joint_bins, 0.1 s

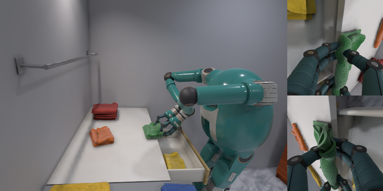R joints 73 60 -112 135 -5 -76 -57, 390 -181 804, 72 10 -68, -69 3 -73, 5, tips 0 -24 144, 12 -2 145, -12 -1 145. L joints 96 11 -109 109 -144 84 136, 384 -64 808, 65 -5 -75, 76 1 65, 5, tips 0 23 145, 12 1 146, -12 1 146. Torso joints 478. Base. Camera 659 859 1356, -13 -95 -29, -99 12 6

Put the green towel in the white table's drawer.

134 132 129 131 143 136 124 0 128 128 128 128 128 128 128 128 128 128 131 132 130 136 123 122 0 128 128 128 128 128 128 128 128 128 128 128 128 128
